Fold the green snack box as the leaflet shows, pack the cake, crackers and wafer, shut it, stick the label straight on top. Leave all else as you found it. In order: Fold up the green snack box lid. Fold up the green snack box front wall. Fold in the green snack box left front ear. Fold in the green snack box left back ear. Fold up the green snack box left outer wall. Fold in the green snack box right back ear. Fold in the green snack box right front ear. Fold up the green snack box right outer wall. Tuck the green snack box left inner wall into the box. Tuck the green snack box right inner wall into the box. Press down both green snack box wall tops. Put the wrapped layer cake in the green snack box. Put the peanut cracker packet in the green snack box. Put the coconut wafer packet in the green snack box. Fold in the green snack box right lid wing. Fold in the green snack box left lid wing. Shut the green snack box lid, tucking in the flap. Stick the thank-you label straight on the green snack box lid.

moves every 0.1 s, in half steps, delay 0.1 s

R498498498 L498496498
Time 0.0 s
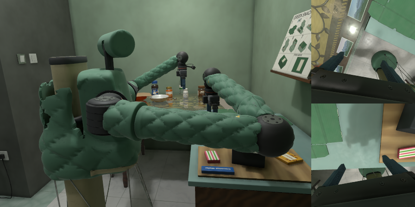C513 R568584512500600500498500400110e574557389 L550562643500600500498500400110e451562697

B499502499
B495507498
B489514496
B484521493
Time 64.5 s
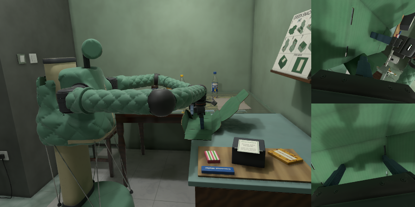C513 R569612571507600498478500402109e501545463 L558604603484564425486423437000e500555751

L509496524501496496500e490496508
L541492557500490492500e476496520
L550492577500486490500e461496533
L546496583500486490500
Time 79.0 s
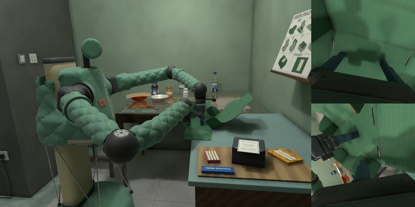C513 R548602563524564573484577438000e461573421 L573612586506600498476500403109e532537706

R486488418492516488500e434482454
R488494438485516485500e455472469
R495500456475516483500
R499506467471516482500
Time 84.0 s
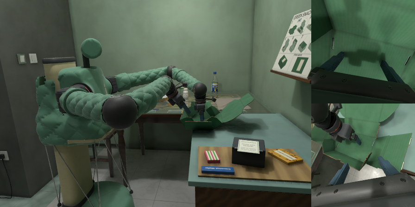C513 R542582555551581529536510407095e466541423 L573612586507600498476500403109e532537706

R546490493490468508500
R546490495488466508500
R542490494488468508500e526494522
R542490492490468508500e528494524
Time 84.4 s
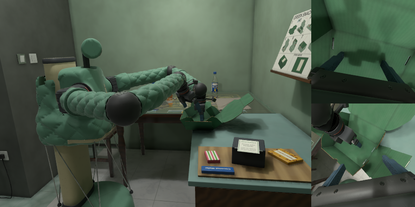C513 R554580554537586534561506421110e471539427 L573612586506600498476500403109e532537706

R544490493490468508500
R544490495491468506500
R540494494489468506500
R534504493488468508500
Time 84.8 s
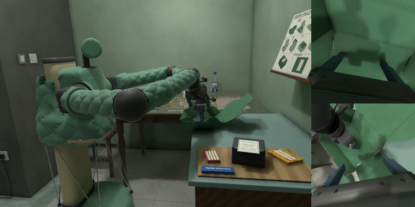C513 R563578552524590535576505435110e475538431 L573612586506600498476500403109e532537706

R527514495490468508500
R521526496490468508500e534512533
R515534497489470506500
R511538498489470506500
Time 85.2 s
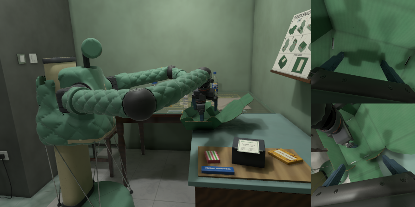C513 R569582551510594532590506456110e482539437 L573612586506600498476500403109e532536706

R507538497491470506500
R502524498495482505500
R500508498498494502500
R498498500
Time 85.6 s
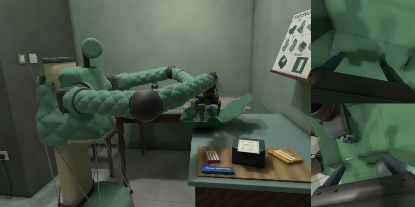C513 R571589550499596527596508474110e486542442 L573612586506600498476500403109e532536706

hold
R498500502
R496510501501500504500
R494520501503498507500
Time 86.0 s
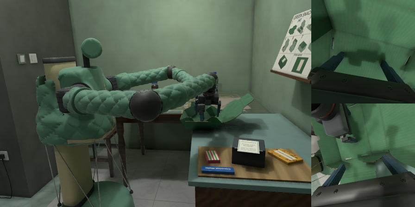C513 R571590550499596527596508475110e487543442 L573612586507600498476500403109e532536706

R496516501503498507500
R491508502
R478508506501500504500
R465508509501500506500e500504500
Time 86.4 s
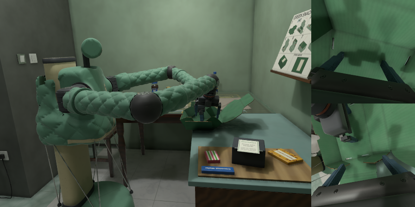C513 R571591550497596528596511475110e487544442 L573612586507600498476500403109e532536706

R457510512
R457512512500498508500
R457514512502498511500
R459514510502500509500
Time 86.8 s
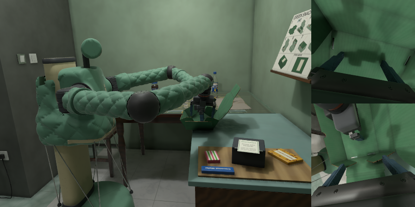C513 R562591552496596528596511476109e484543439 L573612586507600498476500403109e532537706

R472520507499500496500
R489522504495500487500
R497518504496500489500
R500516502498500498483 L497510504
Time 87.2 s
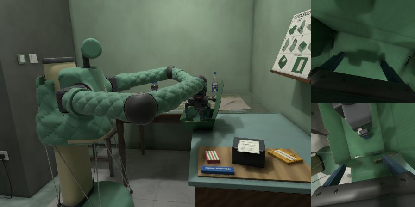C513 R558593553502596526597505475110e482543437 L573612586507600498476500403109e532537706

R503518505500500500500 L498480502
R507520506500500500471 L500442500498500500460e498480500
R507518506498500498500 L497408504488498498460e485470522
R505514505497500493494e508504510 L494394511478498496460e474480546
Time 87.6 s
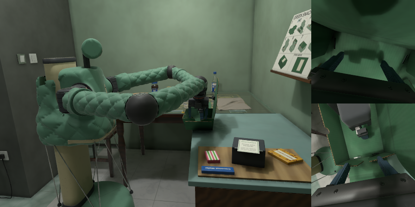C513 R559594554501596527597506476078e483544438 L573608586506600498476499403110e532535707

R505516505 L496402528472496496460e465496564
R505516505499500496496 L501412545470496498460e456504577
R504516503497500493500 L507436565472496498460e448516583
R504516503 L512454580474496497460e441526588
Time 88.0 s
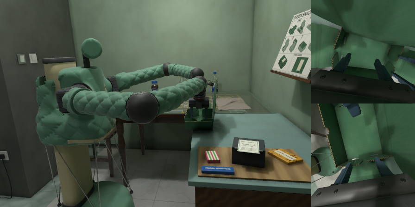C513 R561595555504597526597503476066e484543439 L573587592509597479479482404062e523531722

L515464587474496497460e435528587
L517466589474496497500
L517468589474496497500
R498516498500502500500 L519470589474496497500
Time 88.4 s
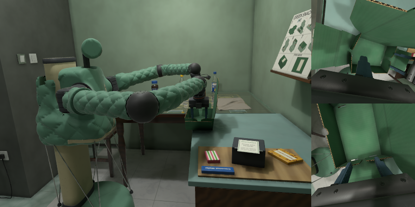C513 R561595555506597525597500476066e484543439 L577577613513590459481461410000e503538747

L521480590474494497500
L525492587474496497500e436528554
L532508586474496497500e442526545
L537524581474496497500
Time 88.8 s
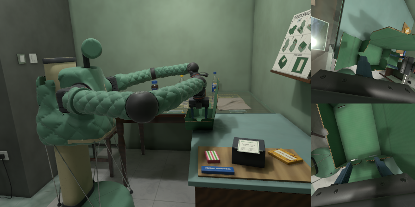C513 R561595555507597525597500475066e483543439 L581574631516581444483446417000e491543758

L540538573474496497500
L543548568472494496500
L542560545472494496500
L540566526476496497500
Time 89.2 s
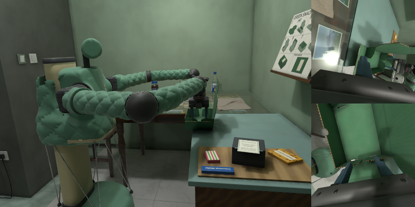C513 R561595555507597525597500475066e483543439 L590582648520568429484431430000e480550765

L524546511486498499500
L506514501
hold
hold
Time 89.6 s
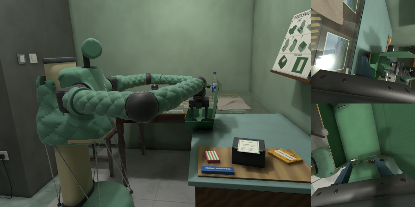C513 R561595555507597525597499475066e483543438 L596592652522559422485423438000e479554766

hold
hold
L495518476e516500491
L491538453
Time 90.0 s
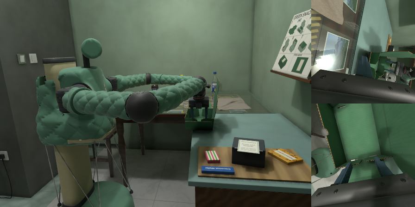C513 R561595555507596525597499475066e483543439 L596592651522559422485423438000e479554766

L486536440
L482522437500500498524
L483488442496500499500
L484458448491500502540
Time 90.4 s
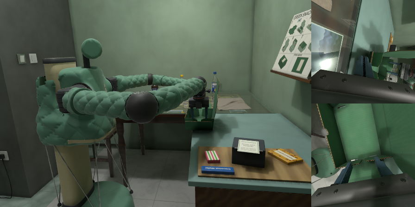C513 R561595555507596525597499475066e483543439 L593599639522559422484423438014e484555763

L483452443489500502538
L481464435487500503525e531500478
L482476429487500503500e533500476
R498516500500500502491 L482482429491500502500
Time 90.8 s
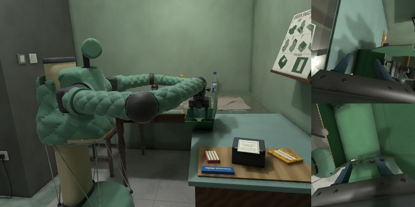C513 R561595555507596525597499475066e483543439 L590591626521552417486418445068e488555760

R496518499 L480488429
R496520499498500500484 L480492429498500500500
R498518500500500500500 L482502437492500500500
R498516502500500502500 L482512447489500502500e530518473
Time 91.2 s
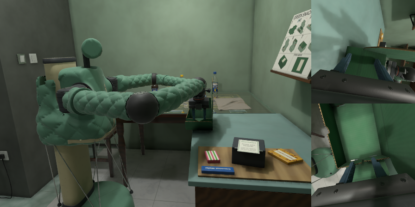C513 R561596555507597525597499475049e483543439 L586589610521549415487416448068e494554755

L488514467506500499500e527490479
L492510480524502495497e529466477
L495506487533502490500
L496506491536500491495
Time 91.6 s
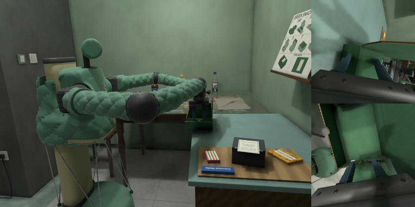C513 R561596555507597525597500476048e484544439 L584592604521555419485420442065e499552752

L497508493538500491500
L499510494536500491497
L497510495535500491500
R496514499500500502500 L497510495536500491497e534464462
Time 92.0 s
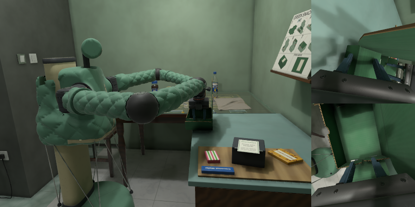C513 R561596555507597525597500476048e484544439 L584594603526572436480439423060e504543746

L498512498536500491500e535466460
L498512498536500491497e535470458
L498512500536500491500e536470454
L498512500536500491495
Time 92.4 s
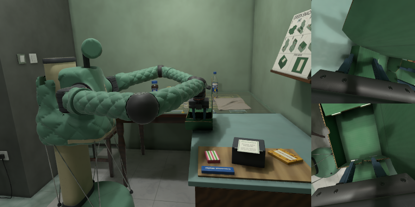C513 R561596555506596526597500476048e484544439 L584597602531585456477462410055e510536739

L500514500536500491500
L500518500534498493494
L500528502528498493500
L500540502519500496500e525500466
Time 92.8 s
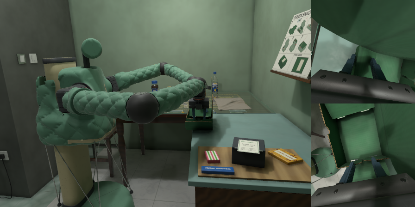C513 R561596555506597525597500476048e484544439 L584600603537591480476488404044e517529730

L500544502516500493500e522504470
L502538502513500488474e520510473
L504520511505500485500e505512495
L505506517499500485500
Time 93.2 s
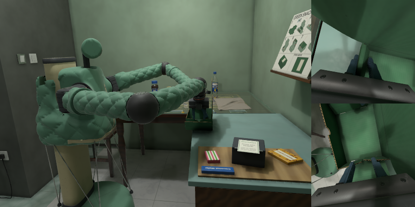C513 R561596555506597525597500476048e484544439 L585608603544589489475500403027e520529725

L505508517500500490490
L503508513503498496490
L504510509504498499490
R498514500 L503510507504498499491
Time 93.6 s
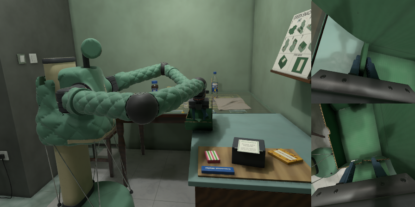C513 R561596555506596526597500475048e484544439 L585607605549586486475499403016e518530729

L501510504504498501492
L502508502502500500494
L500508500502500500495
L500506500502500500495
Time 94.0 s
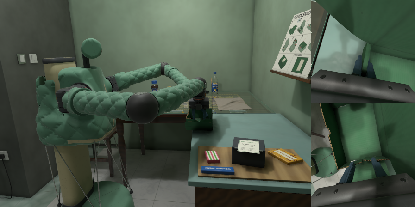C513 R561596555506597525597500476049e484544439 L585608606549586487475500403009e518530729

L500506500500500500495
L500512500500498500506
L500524500
L500536500
L500542500
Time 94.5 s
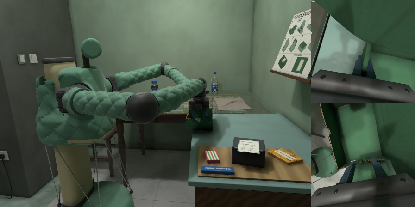C513 R561596555506597525597500476049e484544439 L585608606549586488475500403009e518531728

L502536500
L502532500498500498506
R496504499 L504524501
R492486498 L504510501e503506496
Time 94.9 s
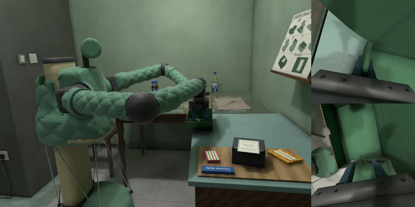C513 R561596555506596525597500476049e484544439 L585611606546588488475500403010e519532728

R483466494 L504502501
R472450488
R469450481504508503496
R475456474511520508500
